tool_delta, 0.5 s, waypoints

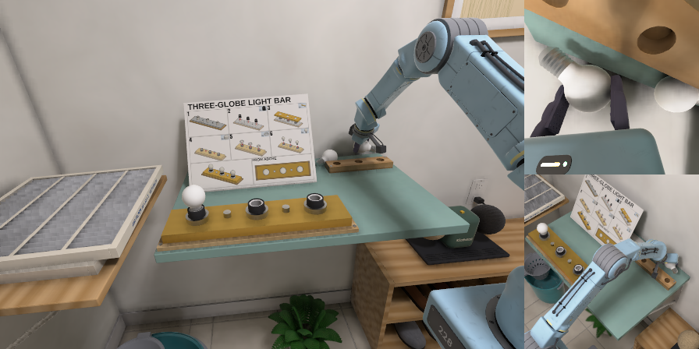R 332 377 962, 1 88 48, -76 32 -57, 53. Camera 432, -3 43 90, 100 6 0

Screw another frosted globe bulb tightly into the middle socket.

R489653381449484499490
